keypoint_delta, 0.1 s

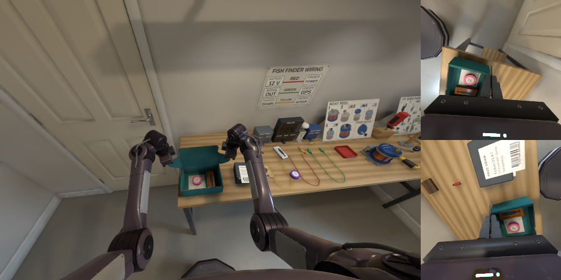R 92 594 479, -10 97 20, -14 19 -97, 2. L -208 593 442, 4 97 22, -37 -19 91, 2. Base. Camera 784, 0 70 71, 100 0 0

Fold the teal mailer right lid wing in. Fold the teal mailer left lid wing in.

R498505486502499503498497513 L505504488498500502500498513 B500500500
